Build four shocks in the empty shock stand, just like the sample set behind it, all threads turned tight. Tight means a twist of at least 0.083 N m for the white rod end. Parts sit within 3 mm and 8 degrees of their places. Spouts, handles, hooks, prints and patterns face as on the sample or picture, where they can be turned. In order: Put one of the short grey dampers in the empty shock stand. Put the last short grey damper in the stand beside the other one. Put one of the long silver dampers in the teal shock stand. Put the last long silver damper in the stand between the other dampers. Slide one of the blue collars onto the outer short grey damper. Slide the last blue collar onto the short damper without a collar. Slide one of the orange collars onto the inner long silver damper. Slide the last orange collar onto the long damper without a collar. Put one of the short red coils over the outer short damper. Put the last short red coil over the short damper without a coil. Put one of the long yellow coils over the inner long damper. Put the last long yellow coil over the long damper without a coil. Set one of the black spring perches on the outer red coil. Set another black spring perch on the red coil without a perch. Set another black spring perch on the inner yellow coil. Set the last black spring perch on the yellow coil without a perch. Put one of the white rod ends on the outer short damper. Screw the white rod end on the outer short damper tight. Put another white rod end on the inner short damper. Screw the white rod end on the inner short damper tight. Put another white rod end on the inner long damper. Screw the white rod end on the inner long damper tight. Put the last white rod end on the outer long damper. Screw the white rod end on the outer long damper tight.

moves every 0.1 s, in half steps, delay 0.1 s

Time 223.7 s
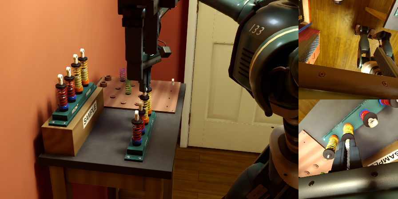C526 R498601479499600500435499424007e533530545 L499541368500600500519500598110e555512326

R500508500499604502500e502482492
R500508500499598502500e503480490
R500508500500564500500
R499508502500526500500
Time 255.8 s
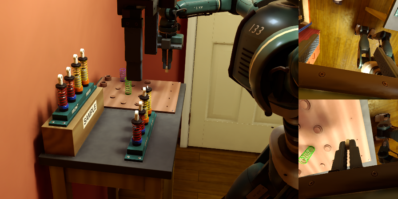C526 R518607547500600501597500477007e587550579 L499541368500600500519500598110e555512326

R464462404500506500500
R464464404500506500500
R465466403500506500500
R465468403499508502500e417464464
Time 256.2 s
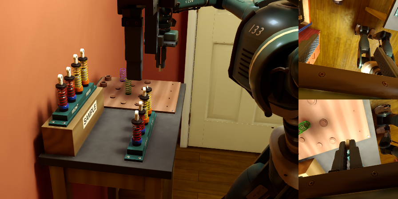C526 R511599526500600501596500473007e570544575 L499541368500600500519500598110e555512326

R465470403499508502500
R467474404499506502500
R470482407498504499500
R471490417500504500500
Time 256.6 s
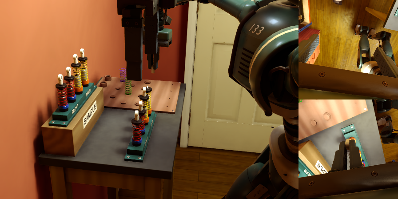C526 R504593506500600501595500468007e553537566 L499541368500600500519500598110e555512326

R479502441500504500500
R488512467499504502500
R494512486
R498506495
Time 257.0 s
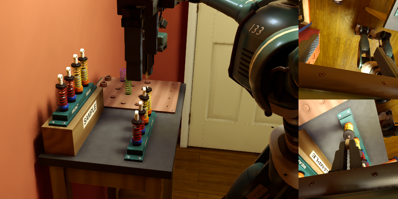C526 R500593495500600501594500466007e542535558 L499541368500600500519500598110e555512326

hold
hold
hold
R502512501e502498501
R502526501
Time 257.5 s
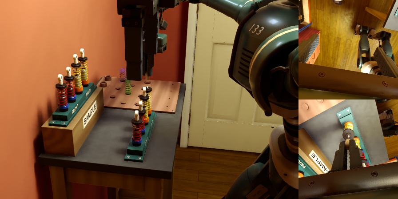C526 R500594494500600500594500466007e542536557 L499541368500600500519500598110e555512326

R502530501
R502526501
R502522501
R500518500
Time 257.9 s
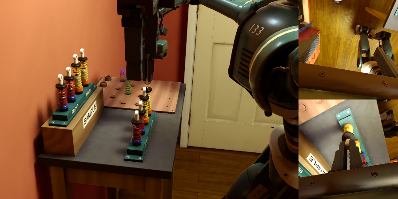C526 R501599495500600500594500466007e541537558 L499541368500600500519500598110e555512326

hold
hold
hold
R501506503501522498500
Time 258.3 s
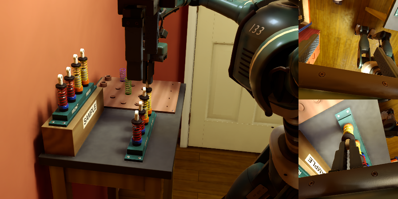C526 R501601494499600500594501466007e541538558 L499541368500600500519500598110e555512326

R501506503501550498500
R501506503501580498500
R502506501500600500500e501492498
R502506501500610500500
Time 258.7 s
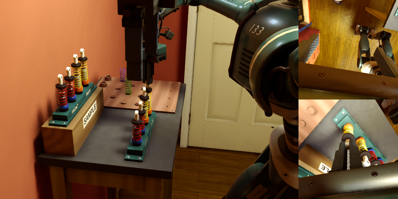C526 R500601494500600500573500431007e541538558 L499541368500600500519500598110e555512326

R500506500500612500500
R500506500501612498500e498488495
R500506500500614500500
R500506500500614500500
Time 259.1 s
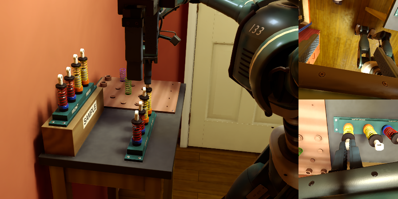C526 R500601494500600500501500400007e542536557 L499541368500600500519500598110e555512326

R500506500498612499500
R500506500497614501500e504488500
R500506500499614502500
R500506500499614502500
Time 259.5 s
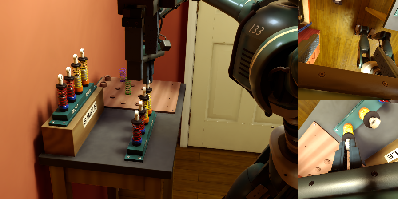C526 R501601495499600499429499430007e542533557 L499541368500600500519500598110e555512326

R500506500500612500500
R500506500499614502500
R498506499499606502500e502486496
R497506501499568502500
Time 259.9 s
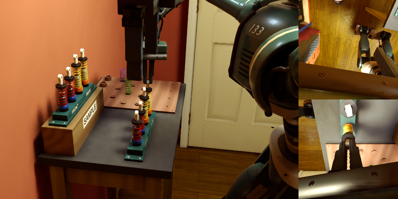C526 R501601494499600500400499502007e542531556 L499541368500600500519500598110e555512326

R497506501500528500500
hold
hold
R500506500499476502517
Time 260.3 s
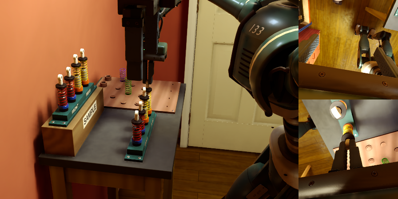C526 R501601494499600500403499523007e542529556 L499541368500600500519500598110e555512326

R500506500500448500500
R500502500500418500500
R500498500500396500500
R500500500500386500500e499508502
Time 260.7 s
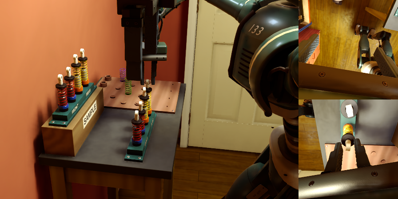C526 R501601494499600499402499480024e542531556 L499541368500600500519500598110e555512326

R500500500500384500500
R498500499500384500500
R500500500500384500500
R500500500500384500500
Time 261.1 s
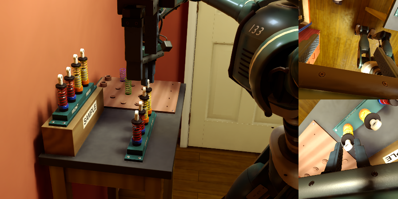C526 R501602494500600499449499414024e542534557 L499541368500600500519500598110e555512326

R500500500502384501500e499506502
R500500500502384501500
R500500500501382498500
R500500500501384498500
